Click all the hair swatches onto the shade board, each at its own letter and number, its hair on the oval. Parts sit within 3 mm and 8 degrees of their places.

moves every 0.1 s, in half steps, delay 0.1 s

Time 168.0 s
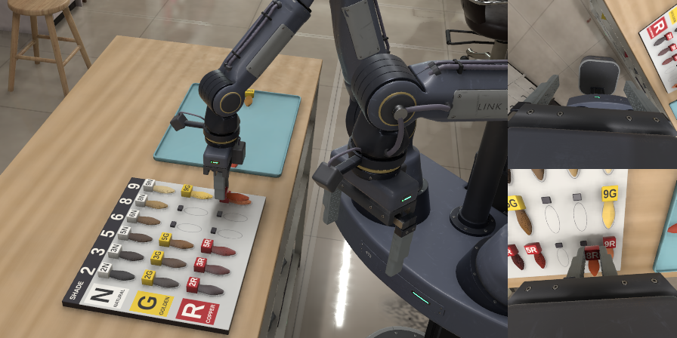C536 R494714512501600501518499598023e541598538 L544652413500600500441500581110e622596425

R498518487
R501512496
R502506501
hold
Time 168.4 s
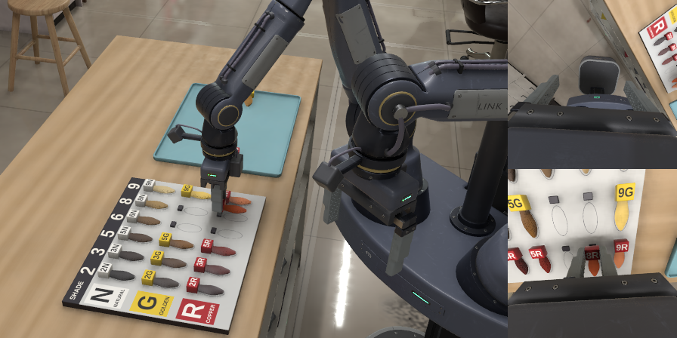C536 R493717511500600500519500598023e538599535 L545652413500600500441500581110e622596425

hold
R502508501
R502516501
R500518500
R500516500
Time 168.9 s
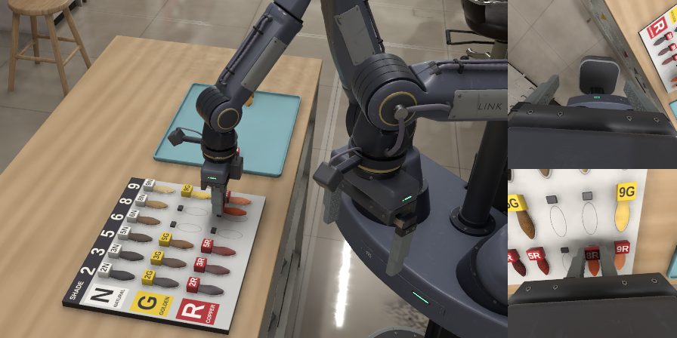C536 R493720511501600500519500598023e536600534 L545652413500600500441500581110e622596425

R502516501
R502520501
R502528501
R502536501
